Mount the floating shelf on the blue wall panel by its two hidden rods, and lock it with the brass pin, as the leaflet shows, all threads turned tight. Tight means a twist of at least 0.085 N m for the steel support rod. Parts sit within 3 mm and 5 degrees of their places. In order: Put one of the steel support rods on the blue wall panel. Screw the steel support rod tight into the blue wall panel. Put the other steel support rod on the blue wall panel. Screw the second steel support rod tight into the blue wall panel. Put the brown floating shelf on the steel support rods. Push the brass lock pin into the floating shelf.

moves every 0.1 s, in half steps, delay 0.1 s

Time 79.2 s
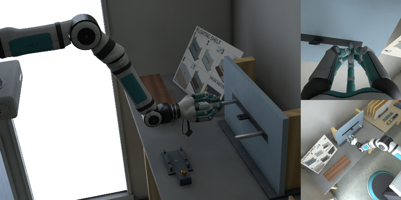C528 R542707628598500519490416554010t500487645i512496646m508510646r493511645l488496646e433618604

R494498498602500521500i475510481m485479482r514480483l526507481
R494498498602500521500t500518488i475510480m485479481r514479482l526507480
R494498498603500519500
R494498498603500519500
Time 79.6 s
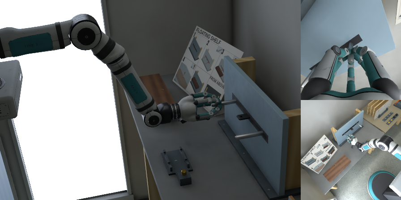C528 R542707628598500519504402480010t500487645i512496646m508510646r493510645l488496646e433618604

R494498498602500521500
R492498498602500521500
R492498498601500519500
R494498498601500519500m485478481l527506480
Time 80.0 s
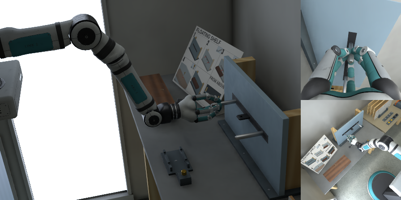C528 R542707628598500519516445418010t500487645i512496646m508510646r493511645l488496646e433618604

R492498498602500521500
R492498498602500521500
R492498498603500519500
R492498498603502519500
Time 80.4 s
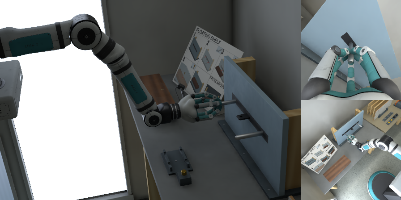C528 R543707628598500519519520404010t500487645i512496646m508510646r493511645l488496646e433618604

R492498498602500521500
R492498498602500521500
R492498498601500519500
R492498498601502519500
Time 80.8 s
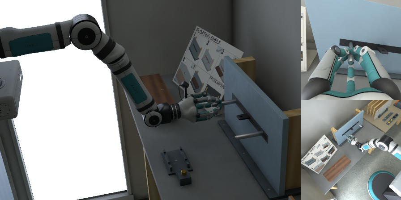C528 R543707628598501519510583446010t500487645i512496646m508510646r493511645l488496646e433618604

R492498498571500514500
R492498498530500505500
hold
R492498498500500500500
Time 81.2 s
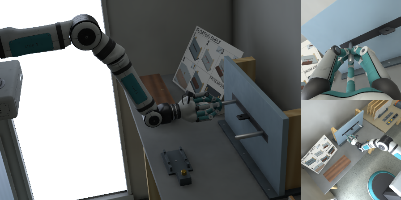C528 R543707628598500519503599484010t500487645i512496646m508510646r493511645l488496646e433618604

Rt500516489i477510482m486480483r512480484l525506482
Rt500508496i489505493m493490494r506491494l512503493
Rt500499500i499500500m500500501r501500500l501500500
R492498498492500500500i501500500m500501500r500501500l499500500
R494498498486500498500m500500499r500500499
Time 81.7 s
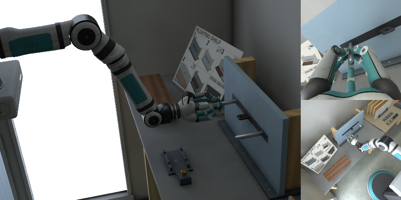C528 R542707628598500519503598483014t500485646i514495647m509512647r492512646l486496647e432618604

R497498497459500491500t500500499i500500499m500500498r500500499l500500499
R497498497423500485500t500498499i501500499m501500499r499501499l499499499
R497498497403500481500t500494500i505498499m504504499r496505500l494498499
R499498497400500479500t500493500i507498499m504505500r495506500l493498500
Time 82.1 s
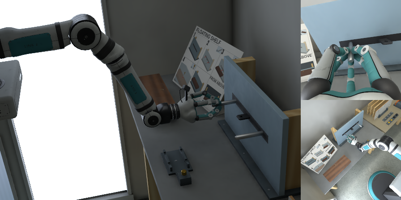C528 R542707628598500519512578438017t500483645i516495646m510513646r491513645l485495646e432618604

R499498497400500479500t500495501i506498501r497504501
R499496497399500481500i503499501l497499501
R499496497399500481500m500501501
R499498497400498479500
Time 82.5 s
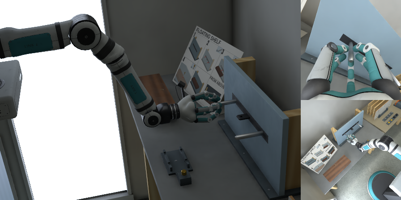C528 R542707628598500519519511402028t500478646i521493646m513517646r488518646l479493646e432618604

R499498497400498479500
R499498497399500481500
R498496499399500481500
R496498499400500479500
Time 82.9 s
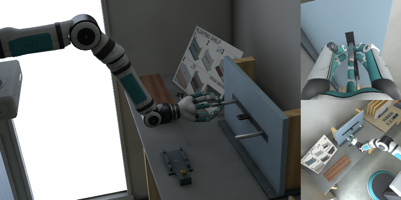C528 R542707628598501519515439423028t500478646i521493646m513518647r488518646l479493647e432618604

R497498497398500479500
R499498497397500481500
R499496497399500481500
R499496497400500479500
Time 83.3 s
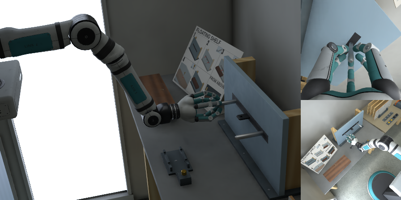C528 R542707628598500519503401488028t500478646i521493646m513518647r488518646l479493647e432618604

R499498497400498479500
R499498497399500481500
R499498497400500479500
R498498499400500479500
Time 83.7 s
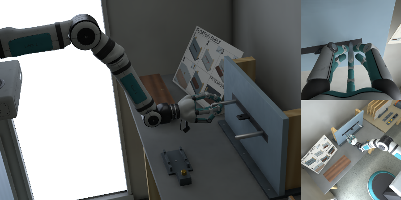C528 R542707628598500519488420559028t500478646i521493646m513518647r488518646l479493647e433618604

R497498497400500479500
R499496497399500481500
R499498497399500481500
R499498497400500479500
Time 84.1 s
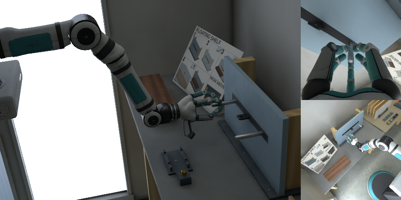C528 R542707628598501519481485597028t500478646i521493646m513518647r488518646l479493647e432618604

R497498497400500479500
R499496497400500479500
R499496497400500479500
R499498497399500481500
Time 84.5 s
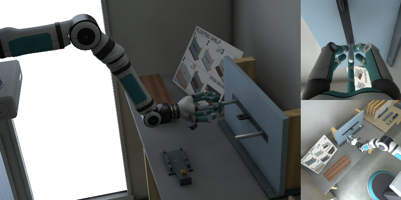C528 R542707628598500519485559579028t500478646i521493646m513518647r488518646l479493647e433618604

R497498497429500486500
R498498499471500493500
hold
R499498497
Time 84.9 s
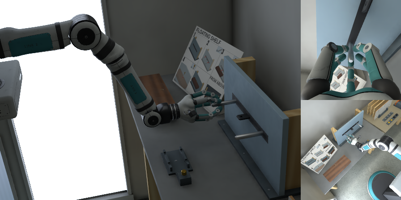C528 R542707628598500519489582556028t500478646i521493646m513518647r488518646l479493647e432618604

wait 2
Rt500502500i498501500m499498500r501498500l502501500
R499496497502500501500t500505500i495502500m497495500r503496500l506502500
R499498497506500502500t500508500i492503500r505493500l509503500
R497498497508500502500t500506500i495501500m497495500r503496500l505502500
R497498497516500503500t500505500i495502500m496495500r503496500l506502500
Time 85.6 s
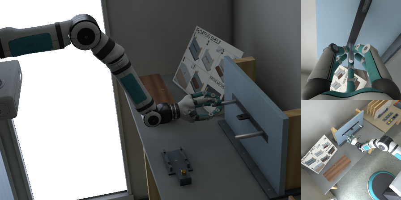C528 R542707628598500519488580559017t500484646i516495647m510514647r491513647l485495647e432618604

R499498497528500504500t500501500i498500499m499499499r501499499l502501499
R499498497557500511500t500507495i489504493m493491493r507490493l512504493
R499498497587500516500t500513491i482506487m489485487r511484487l520506486
R499498497601500519500t500514491i481507487m488484487r511483487l521505486
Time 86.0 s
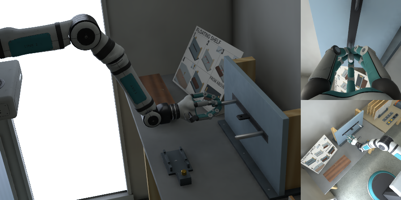C528 R542707628598500519484556581012t500486646i513495646m508511646r493511646l487497646e433618604

R497498497602500521500t500516490i478508484m485481484r513480484l525506482
R495498496600500521500t500521486i471510477m481476477r517475477l531508475
R495498496601500519500i471511477
R494498498603500519500t500521485
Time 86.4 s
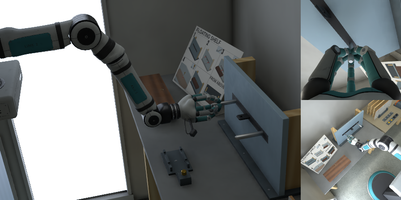C528 R542707628598500519481482597010t500487645i512495645m508510645r493510645l488497646e433618604

R494498498602500521500i472511477l531507475
R495498496602500521500
R495498496602500521500
R494498498602500521500
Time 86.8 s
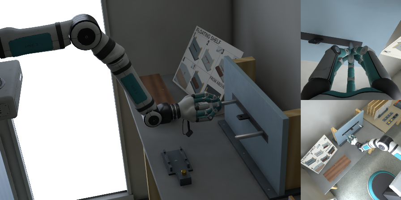C528 R542707628598500519489418556009t500487645i512496645m508510645r493510645l488497646e433618604

R494498498603500519500
R494498498603500519500
R494498498600500521500r516474477
R494498498600500521500
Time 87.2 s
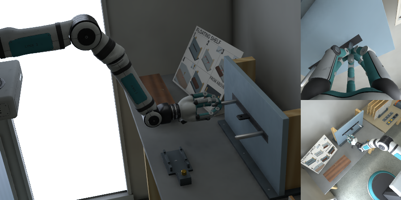C528 R542707628598500519504402482009t500487645i512496645m508510645r493510645l488497646e433618604

R494498498603500519500l532506474
R494498498603500519500
R494498498602500521500
R494498498602500521500
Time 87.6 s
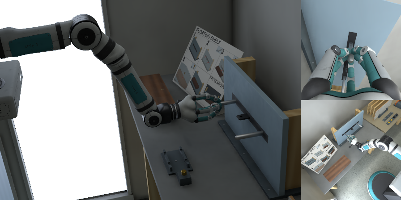C528 R542707628598500519516443420009t500487645i512496645m508510645r493510645l488497646e433618604

R494498498603500519500
R494498498603500519500
R494498498601500519500
R494498498600500521500
